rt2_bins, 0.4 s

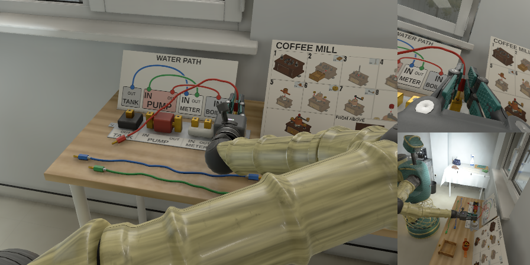R 788 -504 123, 99 -14 9, -14 -99 0, 14. Camera -114 -459 619, 83 6 -55, 8 -100 1

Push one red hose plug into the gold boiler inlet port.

0 127 128 120 128 128 128 255
